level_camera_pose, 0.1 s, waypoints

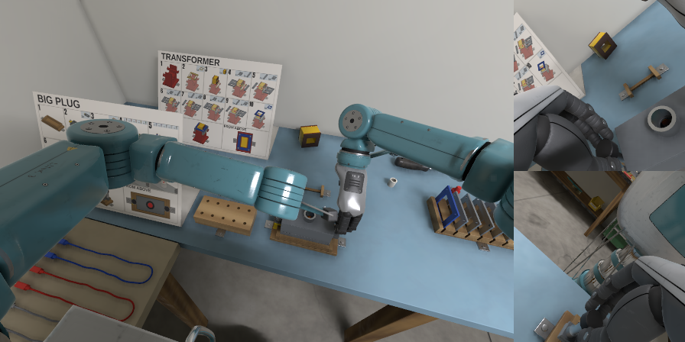R 196 476 276, 0 100 0, -25 0 -97, 20, tips 15 28 125, 24 62 126, 7 64 126. L 57 476 314, 0 100 0, -7 0 -100, 20, tips 15 -28 125, 24 -62 126, 7 -64 126. Base. Head 15 48. Camera 577, 0 74 67, 100 0 0
R549619319500600500475500403020t500500500i500500500m500500500 L514619328500600500493500400020t500500500i500500500m500500500 B500500500 E500500

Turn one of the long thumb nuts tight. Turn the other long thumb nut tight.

R549619319500600500472500404005t501508498i499494498m500497499 L514619328500600500491500400005t500490497i499506498m499504498 B500499500
